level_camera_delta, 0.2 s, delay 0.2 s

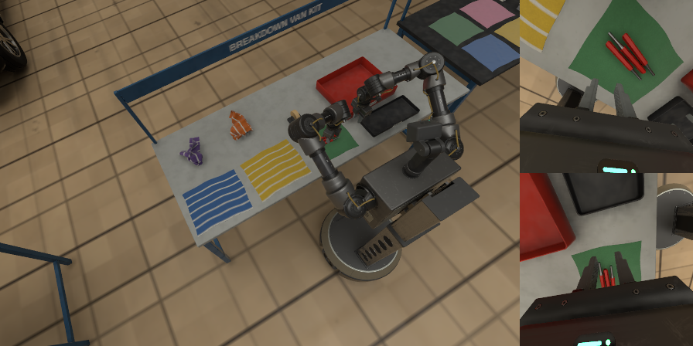R 434 1276 961, 0 100 0, 47 0 -88, 30. L 269 1275 835, 2 100 4, 59 -5 81, 30. Base. Camera 1407, -8 89 45, 100 9 0

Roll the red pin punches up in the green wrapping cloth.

R459506520500500500500 L492500523496466501500 B500500500
